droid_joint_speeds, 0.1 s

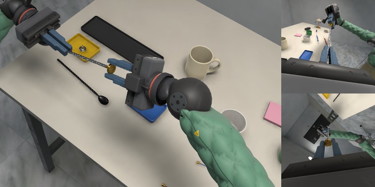R joints -49 100 64 115 -45 36 -88, 727 -371 305, 56 76 -34, -64 13 -76, 24. L joints 68 -3 -34 65 -61 91 -57, 820 -244 255, -58 -80 -13, -81 58 0, 6. Torso joints 466. Camera 238 -400 922, 57 -5 -82, 4 -100 9

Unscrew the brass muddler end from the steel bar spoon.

[-0.14, 0.00, 0.16, -0.01, -0.06, 0.03, -2.01, 1.00, 0.01, 0.00, 0.00, -0.01, 0.00, 0.01, 0.00, 1.00, 0.000]
